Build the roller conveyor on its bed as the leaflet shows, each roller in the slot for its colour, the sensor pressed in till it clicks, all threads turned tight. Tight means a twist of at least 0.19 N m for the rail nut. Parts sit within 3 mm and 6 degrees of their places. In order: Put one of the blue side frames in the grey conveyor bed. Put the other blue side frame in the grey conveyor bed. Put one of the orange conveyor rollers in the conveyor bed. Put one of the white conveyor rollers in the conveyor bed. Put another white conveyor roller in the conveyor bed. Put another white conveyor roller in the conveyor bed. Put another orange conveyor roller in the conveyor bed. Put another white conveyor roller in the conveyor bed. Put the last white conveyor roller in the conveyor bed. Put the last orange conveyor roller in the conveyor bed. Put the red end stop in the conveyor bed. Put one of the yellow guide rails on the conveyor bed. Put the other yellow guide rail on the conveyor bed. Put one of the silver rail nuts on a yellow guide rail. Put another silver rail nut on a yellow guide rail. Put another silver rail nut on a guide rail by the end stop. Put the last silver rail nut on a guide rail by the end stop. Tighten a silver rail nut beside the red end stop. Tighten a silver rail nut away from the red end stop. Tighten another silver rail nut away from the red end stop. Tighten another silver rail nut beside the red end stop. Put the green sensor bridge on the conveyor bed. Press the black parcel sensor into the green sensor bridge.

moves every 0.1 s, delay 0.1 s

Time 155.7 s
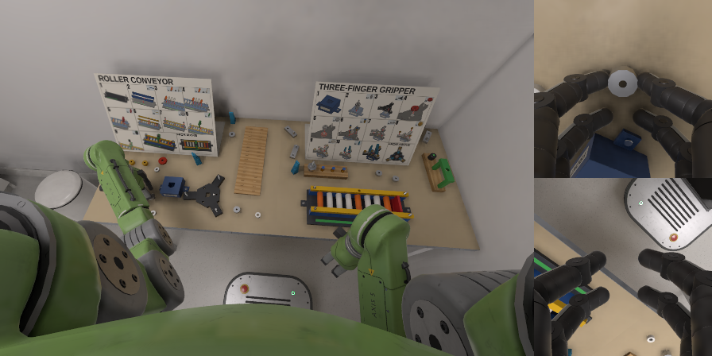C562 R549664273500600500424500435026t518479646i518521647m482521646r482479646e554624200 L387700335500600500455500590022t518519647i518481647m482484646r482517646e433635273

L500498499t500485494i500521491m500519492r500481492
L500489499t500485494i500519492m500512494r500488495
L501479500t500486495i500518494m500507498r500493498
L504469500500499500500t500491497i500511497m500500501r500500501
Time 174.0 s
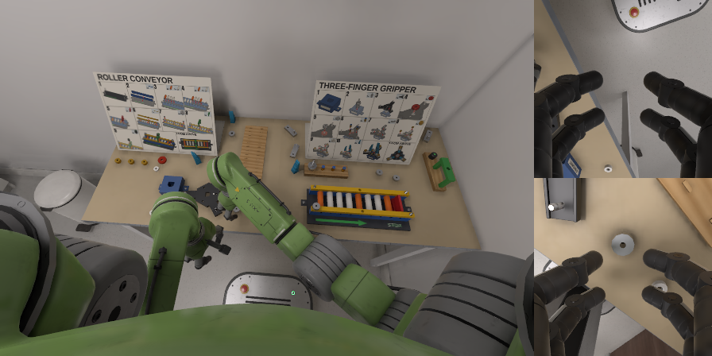C562 R476688317500600500575500566033t518476646i518525647m482525646r482475646e530624262 L460665279500600500459500409033t519524646i518475646m482476646r482524647e445623207

hold
R501502499
R501512499
R502522498 L501500499
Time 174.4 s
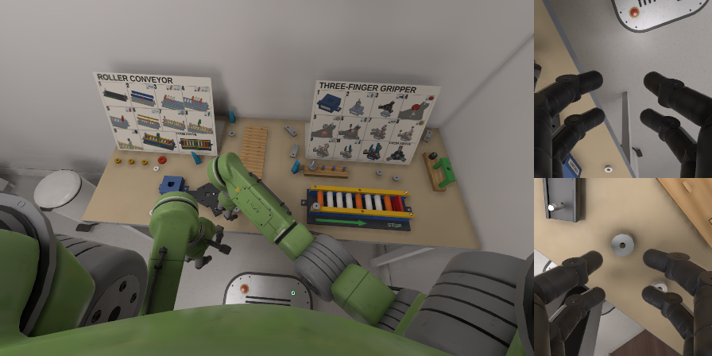C562 R476688317500600500575500566033t518476646i518525647m482525646r482475646e530624262 L460665279500600500459500409033t519524647i518475646m482476646r482524647e445623207

R502526498500501500500
R501522499
R501513500
R501505499
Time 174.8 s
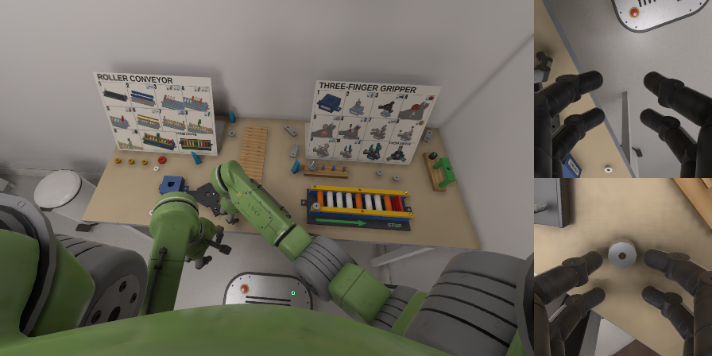C562 R476697316500600500576500566033t518476646i518525647m482525646r482475646e529627262 L460665279500600500459500409033t519524647i518475646m482476646r482524647e445623207

hold
hold
hold
hold
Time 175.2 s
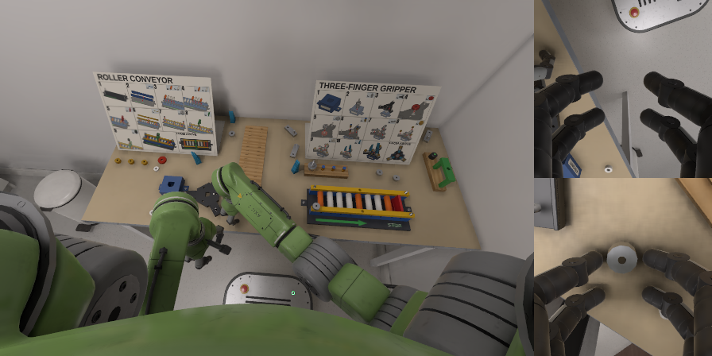C562 R476699316500600500576500566033t518476646i518525647m482525646r482475646e530627262 L460665279500600500459500409033t519524646i518475646m482476646r482524647e445623207

R501499500
hold
R501500500
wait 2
Rt500502500i500497500m500498500r500502500
Rt500507500i500492500m500492500r500507500
Rt500510500i500489500m500489500r500511500
Rt500502499i500496498m500496499r500504499
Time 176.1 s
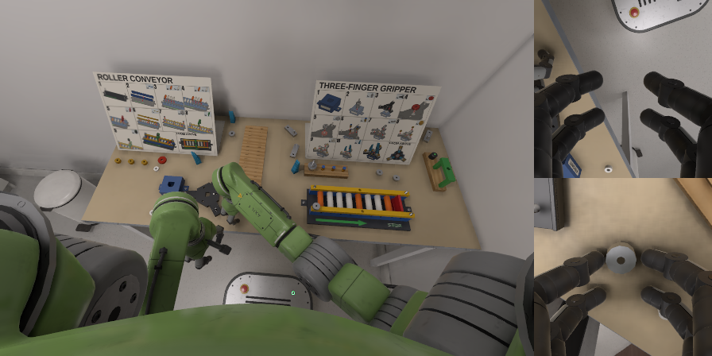C562 R476699317500600500576500566027t518479646i518522647m482522646r482478646e530627262 L460665279500600500459500409033t519524647i518475646m482476646r482524647e445623207

Rt500506497i500489495m500491496r500509496
Rt500512495i500481492m500485493r500515493
R501498500t500515494i500479491m500483492r500517492
R501489500t501516494i500479492m500487495r500513495
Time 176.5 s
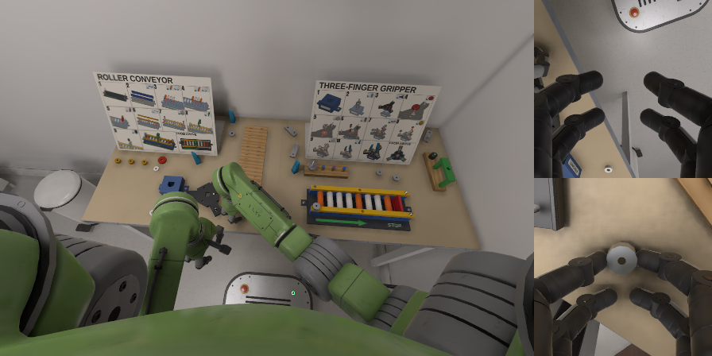C562 R476699317500600500576500566020t518482646i518517645m482510643r482490643e530627262 L460665279500600500459500409033t519524646i518475646m482476646r482524647e445623207

R502478500t501516494i500479492
R506468501500503500500
R514464503500508500500t500513495i500480492m500494497r500506497
R529466506500517500500t500515494i500477490m500491496r500509496
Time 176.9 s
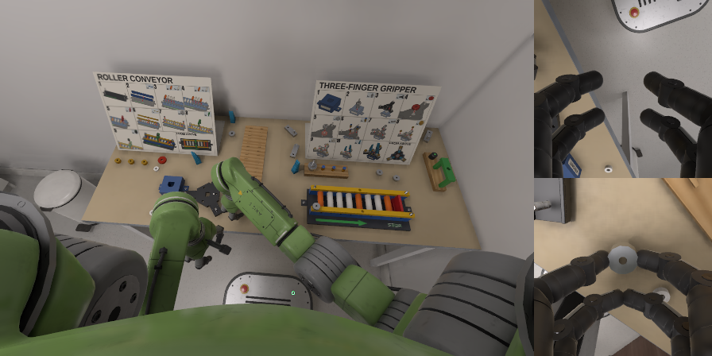C562 R477691317500600500576500565018t519483646i518518646m482506642r482494642e531625261 L460665279500600500459500409033t519524646i518475646m482476646r482524647e445623207

R542470510500524499500i500477491
R552477513499530499500
R556483514499532499500i500478491
R559489514499534499500
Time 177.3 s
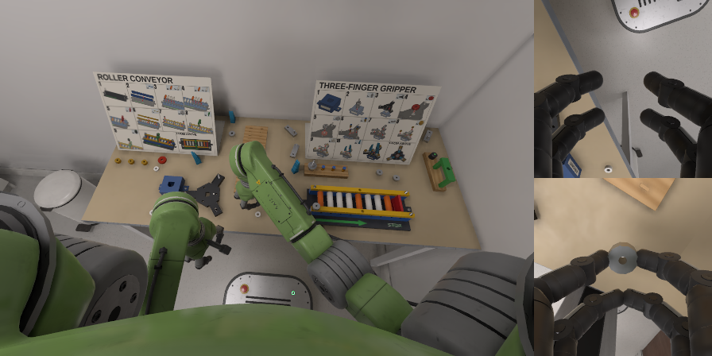C562 R492678321499600501593500538018t519483646i518517646m482506642r482494642e538623259 L460665279500600500459500409033t519524647i518475646m482476646r482524647e445623207

R558493514500534499500
R559496515500534499500
R559498515500534499500
R557500514500533499500
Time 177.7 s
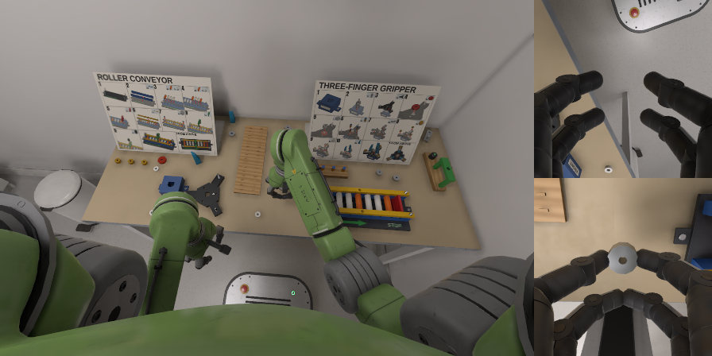C562 R516675327499600500600501491018t519483646i518517646m482506642r482494642e545623256 L460665279500600500459500409033t519524647i518475646m482476646r482524647e445623207

R552503512500530499500
R540508510500524499500
R527512506500516499500
R514508503500508499500
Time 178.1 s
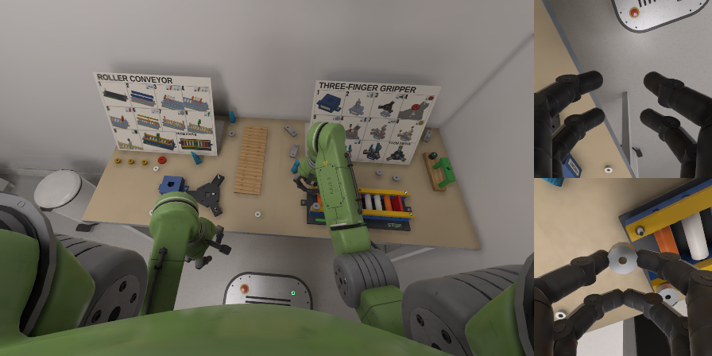C562 R537676333499600500587501451018t519483646i518517646m482506642r482494642e549625257 L460665279500600500459500409033t519524646i518475646m482476646r482524647e445623207

Rt500513496i501481493m500495498r500505498
Rt500508498i501488496m500501501r500499501
Rt500506498i501490497m500503502r500497502
Ri501490497m500503501
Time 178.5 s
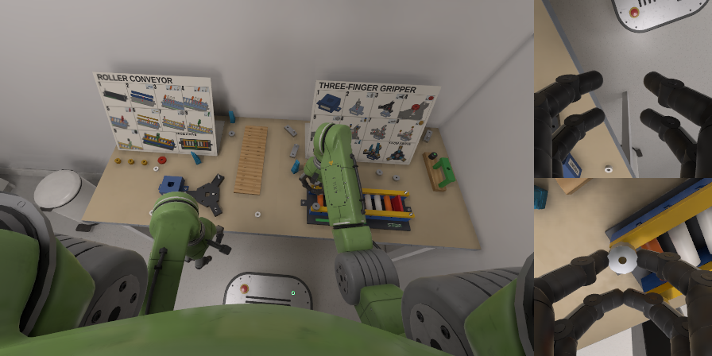C562 R540678334500600500583500445019t519483646i518517646m482506642r482493642e549626258 L460665279500600500459500409033t519524646i518475646m482476646r482524647e445623207

Rt500507497i501490496
R500501499501500499500i501490497r500499500
R500503498502500499500i502490497
R500505497502501499500i502490497
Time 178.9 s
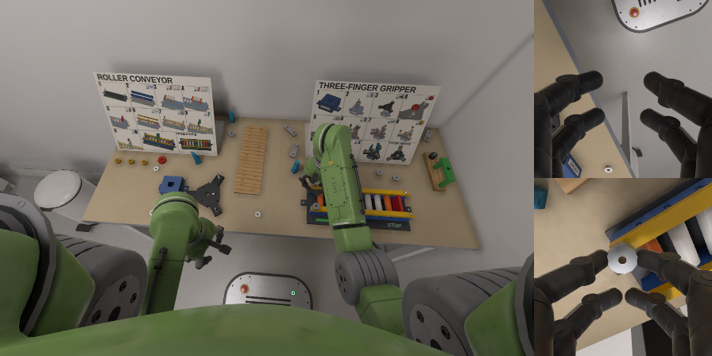C562 R540678334501600501583500445020t519482646i518518646m482509643r482491644e549626257 L460665279500600500459500409033t519524646i518475646m482476646r482524647e445623207

R500507498i502490497
R500508499i502490497
R500509500i502489497
R500507500i502489496
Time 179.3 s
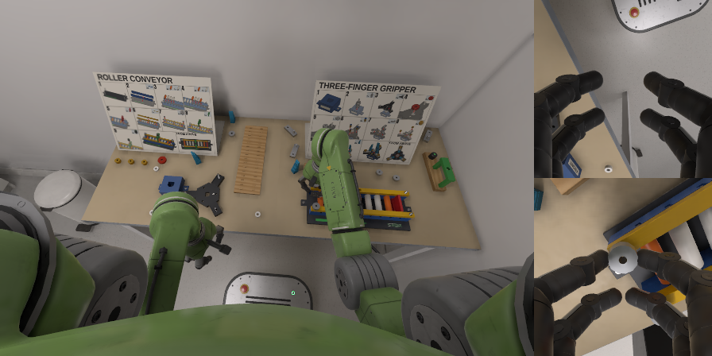C562 R540681333502600502583500444020t519482646i518518647m482509643r482491643e549627256 L460665279500600500459500409033t519524646i518475646m482476646r482524647e445623207

Ri502489496
Ri502489496
Rt500508497i502487495m500497499r500503499
Ri502487495
Ri502487495r500502499
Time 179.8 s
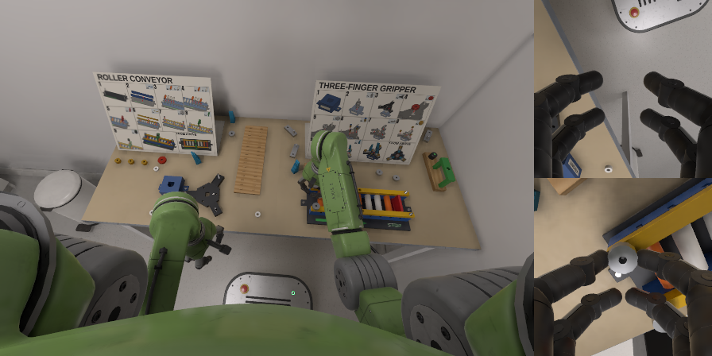C562 R540683333501600502583500444019t519482646i518518647m482509643r482491643e549628256 L460665279500600500459500409033t519524646i518475646m482476646r482524647e445623207

Rt500507498i502491497m500499500
Rt500502499i501497499m500501500r500499500
Rt500499500i500501500
Rt500499500i500501500m500502500r500498500
Rt500498500i500501500m500503500r500497500
Rt500498500i500502500m500503501
Rt500495500i500505500m500509501r500492501
Rm500511502r500489503
Rm500510502r500489503
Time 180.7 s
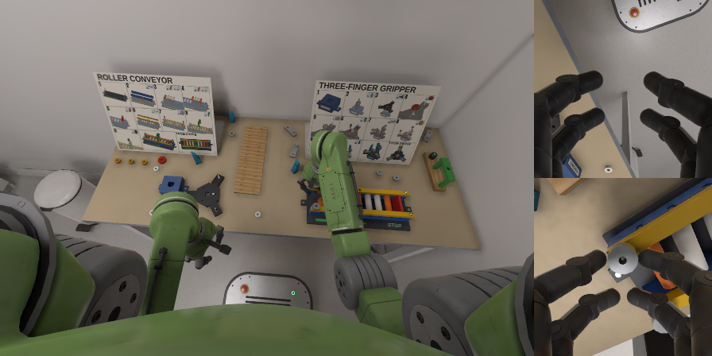C562 R540683333501600502583500444027t519478646i518522647m482512644r482488643e549628256 L460665279500600500459500409033t519524647i518475646m482476646r482524647e445623207

Rm500507502r500492502
R500498499
R500490499m500503501
R502481500
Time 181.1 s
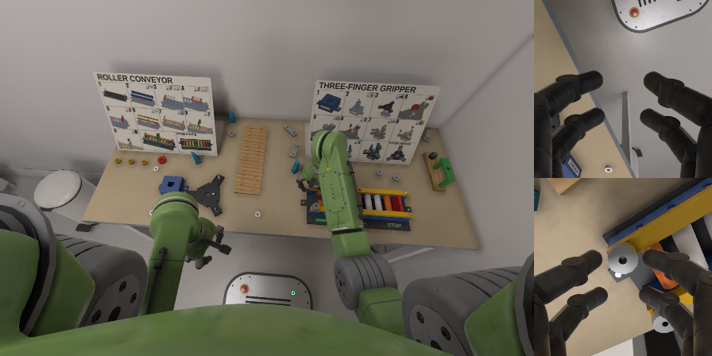C562 R540683333501600502583500444033t519476646i518525647m482523646r482477646e549628256 L460665279500600500459500409033t519524646i518475646m482476646r482524647e445623207

R506477502
R514478504
R530483509r500499501
R547489515
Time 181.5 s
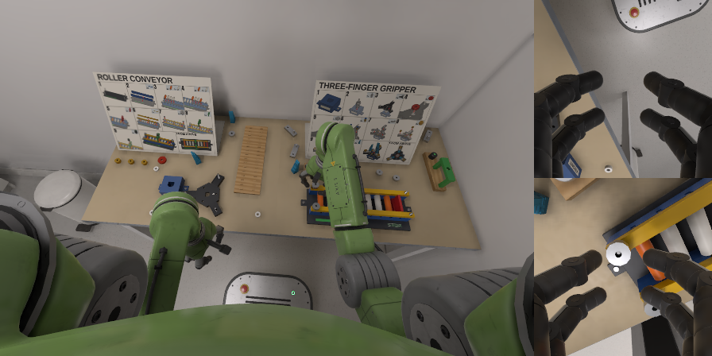C562 R543675334501600503583500444033t519475646i518525647m482524646r482476646e550625257 L460665279500600500459500409033t519524646i518475646m482476646r482524647e445623207

R558495519499500501500
R562500520
R563505520
R563509520500500499500
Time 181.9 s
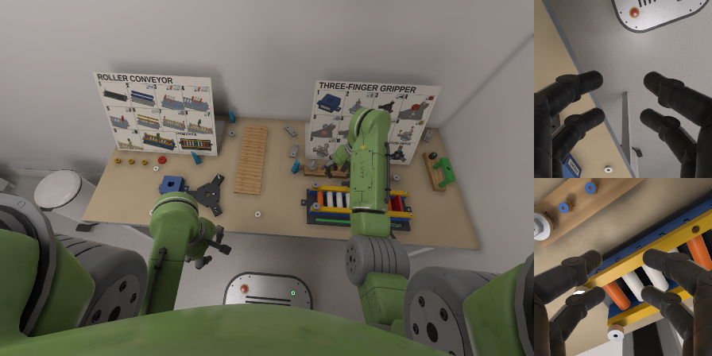C562 R565672342500600501583501444033t519475646i518525647m482524646r482475647e555621265 L460665279500600500459500409033t519524646i518475646m482476646r482524647e445623207

R562513519
R560516519500499499500
R557519518
R553520517
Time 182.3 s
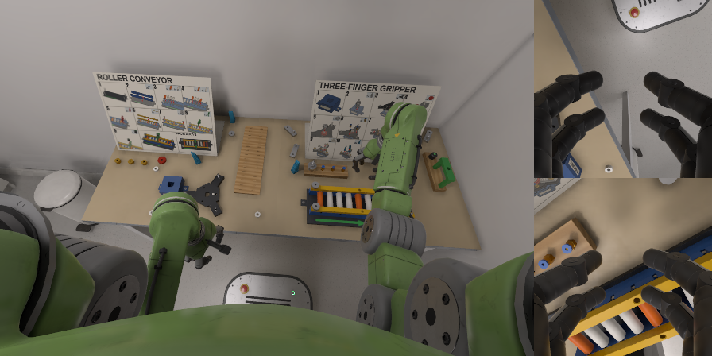C562 R591677350500600500583500445033t519475646i518525647m482524646r482475647e565619278 L460665279500600500459500409033t519524646i518475646m482476646r482524647e445623206

R538521512
R523520507501501499500
R510513502
R502504500501500499500
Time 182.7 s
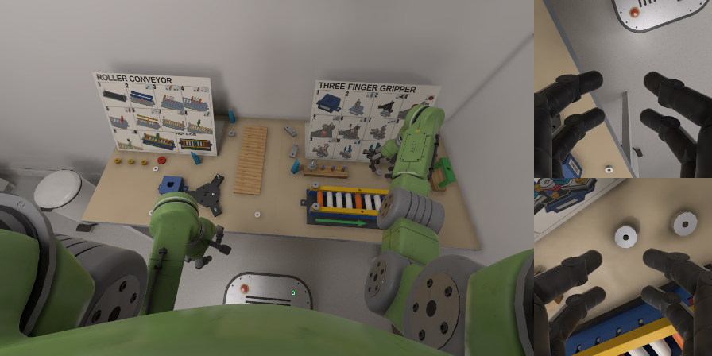C562 R607686355499600499583500445033t519475646i518525647m482524646r482475647e574616286 L459665279500600500459500409033t519524647i518475646m482476646r482524647e444623206

hold
R498499500
R498502500
R498512499
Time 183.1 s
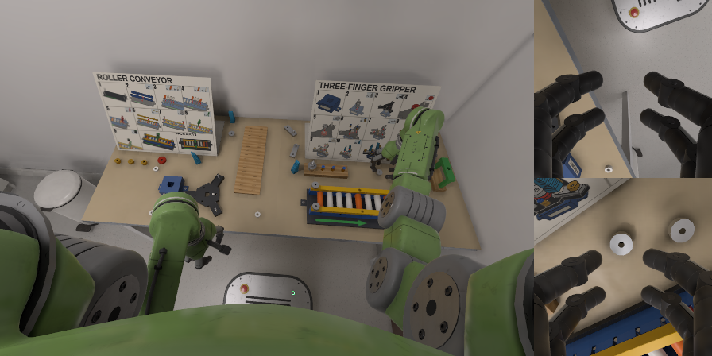C562 R608687356500600500583500445033t519475646i518525647m482524646r482475647e575617287 L460665279500600500459500409033t519524646i518475646m482476646r482524647e445623206

R497522499501500500500
R497525499
R498522499
R500513499
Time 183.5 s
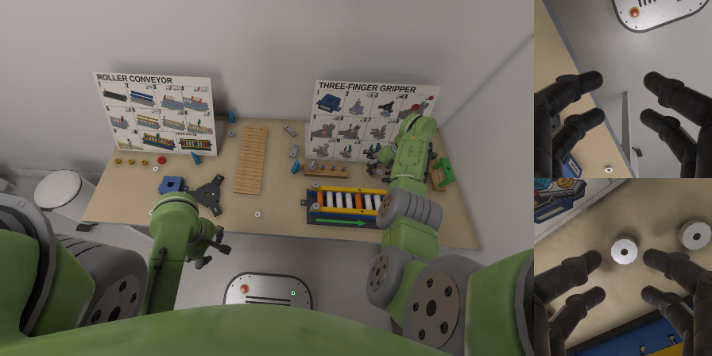C562 R607695356500600500583500444033t519475646i518525647m482524646r482475647e574619287 L460665279500600500459500409033t519524646i518475646m482476646r482524647e445623206

hold
hold
R499499498
hold
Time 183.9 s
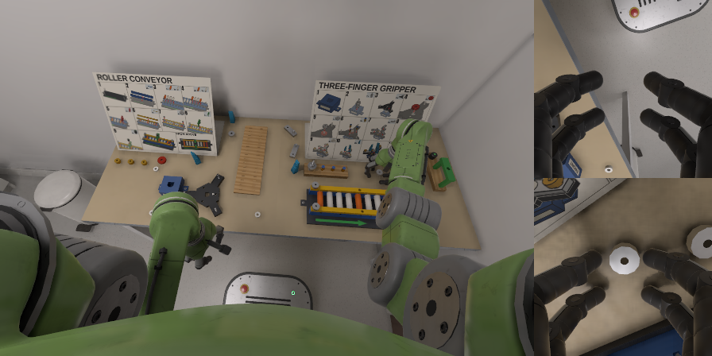C562 R608699356500600501583500445033t519475646i518525647m482524646r482475647e575620287 L460665279500600500459500409033t519524646i518475646m482476646r482524647e445623206

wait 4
R499499499
hold
hold
hold
Rt500505500i500494500m500495500r500506500
Rt500511500i500488500m500489500r500512500
Rt500502500i500496499m500496499r500505499
